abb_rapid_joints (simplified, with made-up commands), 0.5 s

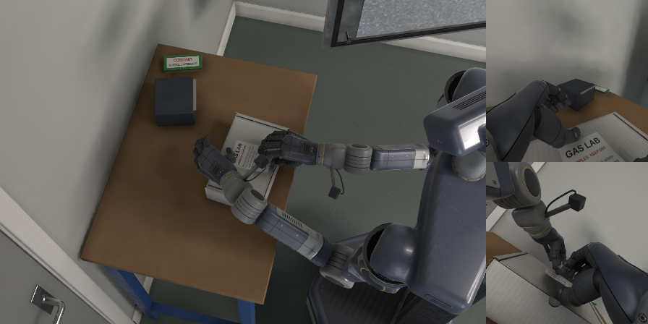R joints -57 -3 15 115 -44 -33 41, 467 41 1008, 72 27 -64, 60 22 77, 20, tips 15 28 124, 21 62 125, 4 63 125, -12 63 121, -28 65 109. L joints -15 22 18 97 32 -56 5, 598 69 1002, 34 -65 -68, -92 -10 -38, 44, tips 16 -18 124, 21 -76 126, 4 -77 126, -12 -77 121, -28 -79 109. Torso joints 600. Base. Camera 135 659 2525, 23 -35 -91, -87 -50 -3
T_ROB_R: MoveAbsJ [-57.4,-3.0,14.7,115.2,-43.9,-33.4,40.6], v10, fine, tool0;
T_ROB_R: g_MoveTo 20.0;
T_ROB_R: Set_thumb [14.9,27.6,124.1];
T_ROB_R: Set_index [21.1,62.2,125.0];
T_ROB_R: Set_middle [3.9,62.9,125.4];
T_ROB_R: Set_ring [-12.4,63.4,121.3];
T_ROB_R: Set_little [-27.8,65.4,109.2];
T_ROB_L: MoveAbsJ [-15.4,21.5,18.2,97.1,32.5,-56.4,5.1], v10, fine, tool0;
T_ROB_L: g_MoveTo 43.7;
T_ROB_L: Set_thumb [16.5,-17.6,124.3];
T_ROB_L: Set_index [21.0,-76.2,125.8];
T_ROB_L: Set_middle [4.1,-76.5,125.7];
T_ROB_L: Set_ring [-12.3,-77.1,121.5];
T_ROB_L: Set_little [-27.7,-79.1,109.2];
Set_torso [599.7];
Set_base [0.0,0.0,0.0];

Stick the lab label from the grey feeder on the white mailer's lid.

T_ROB_R: MoveAbsJ [-56.7,-11.3,16.5,119.8,-35.6,-25.1,36.5], v80, fine, tool0;
T_ROB_R: g_MoveTo 17.0;
T_ROB_R: Set_thumb [14.9,30.1,124.2];
T_ROB_R: Set_index [21.1,62.7,125.0];
T_ROB_R: Set_middle [3.9,63.3,125.4];
T_ROB_R: Set_ring [-12.8,62.7,121.6];
T_ROB_R: Set_little [-27.7,64.9,109.1];
T_ROB_L: MoveAbsJ [-15.6,20.2,18.1,98.1,32.5,-56.2,4.9], v20, fine, tool0;
T_ROB_L: g_MoveTo 50.1;
T_ROB_L: Set_thumb [7.0,-11.6,124.2];
T_ROB_L: Set_index [21.0,-76.4,125.8];
T_ROB_L: Set_ring [-12.3,-77.0,121.5];
T_ROB_L: Set_little [-27.7,-79.3,109.2];
Set_base [-0.2,0.1,0.0];
